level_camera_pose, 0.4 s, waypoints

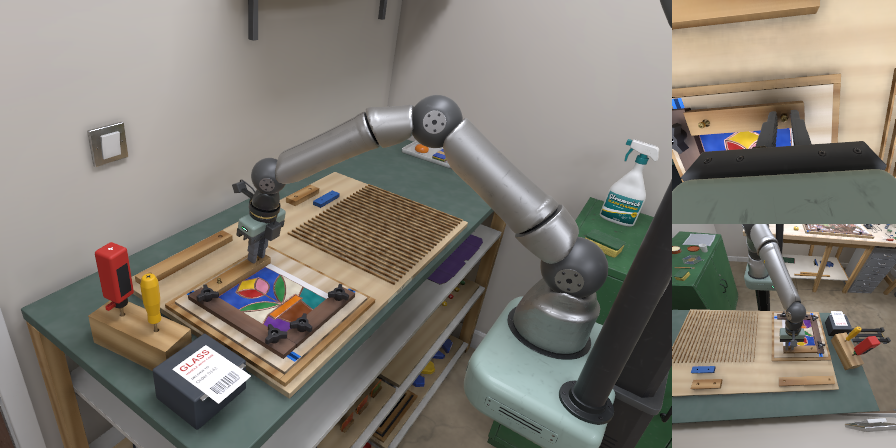R -132 694 998, -13 99 10, 58 0 81, 19. Base. Camera 762, 4 51 86, 100 -8 0
R467673499487599510558500581019 B500500500

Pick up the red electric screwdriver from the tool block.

R467666499486599510558500581059
